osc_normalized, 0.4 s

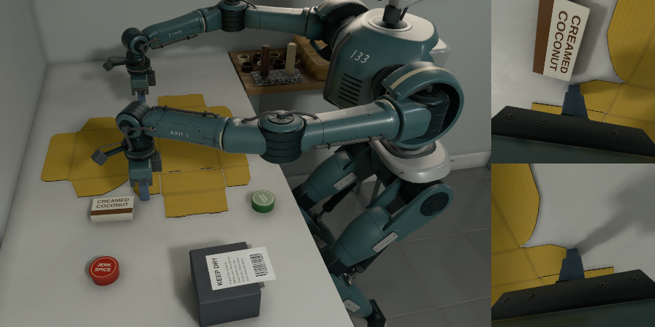R 621 -274 12, 2 -1 -100, -2 -100 1, 0. L 631 120 12, 2 0 -100, -3 -100 0, 0. Base. Camera 585 904 718, -19 -76 -62, -98 22 3

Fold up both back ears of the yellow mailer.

[0.002, 0.005, 0.000, 0.000, 0.000, 0.000, 1.00, -0.001, -0.031, 0.121, 0.000, 0.000, 0.000, 0.99, 0.000, 0.000, 0.000]
